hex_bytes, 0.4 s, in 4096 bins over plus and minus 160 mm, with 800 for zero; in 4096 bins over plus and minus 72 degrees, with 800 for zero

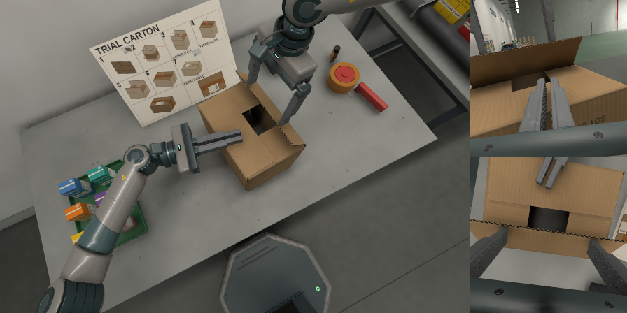R 62 512 308, -14 99 -9, -54 0 84, 128. L -16 576 236, 97 1 26, 26 1 -97, 8. Base. Camera 807, -4 95 30, 100 4 0

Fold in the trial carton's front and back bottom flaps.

87E801A1A8008008000008018027FC800800800EE0800800800
